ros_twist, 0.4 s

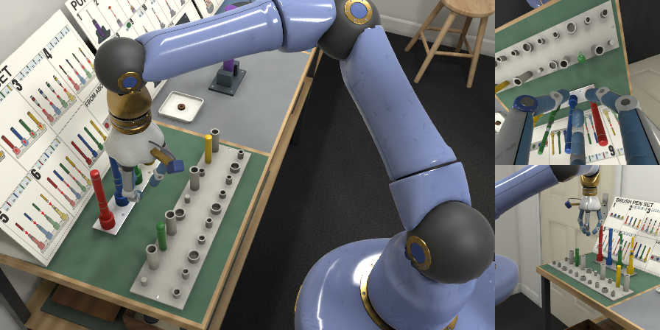R 544 -19 160, 1 -1 -100, 77 63 0, 27, tips 0 -21 146, 19 10 146, -18 11 146. Base. Camera 257 420 801, 15 -64 -75, -95 -31 7

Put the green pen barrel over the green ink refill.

twist: {linear: {x: -0.084, y: 0.047, z: -0.096}, angular: {x: -0.02, y: -0.01, z: 2.15}}
gripper: {position: 0.027}
thumb: {thumb_x: 0.000, thumb_y: 0.000, thumb_z: 0.000}
index: {index_x: 0.000, index_y: 0.000, index_z: 0.000}
middle: {middle_x: 0.000, middle_y: 0.000, middle_z: 0.000}
cmd_vel: {linear: {x: 0.000, y: 0.000}, angular: {z: 0.000}}
